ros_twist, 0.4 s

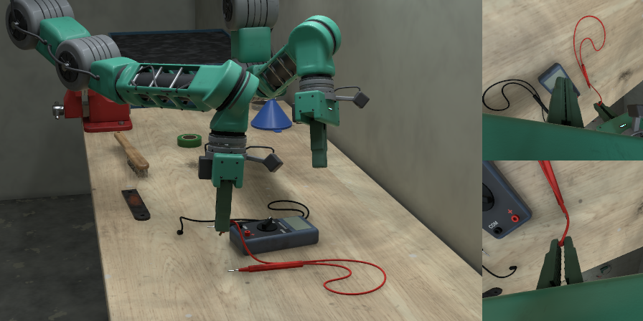R 488 52 64, 17 -10 -98, 98 -11 18, 8. L 400 253 129, 41 -6 -91, 71 -61 36, 0. Camera 1702 -193 609, -92 21 -32, 22 97 0

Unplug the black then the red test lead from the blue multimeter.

right_twist: {linear: {x: 0.052, y: -0.051, z: -0.021}, angular: {x: -0.51, y: 0.05, z: 0.45}}
right_gripper: {position: 0.000}
left_twist: {linear: {x: 0.000, y: 0.000, z: 0.000}, angular: {x: 0.00, y: 0.00, z: 0.00}}
left_gripper: {position: 0.000}
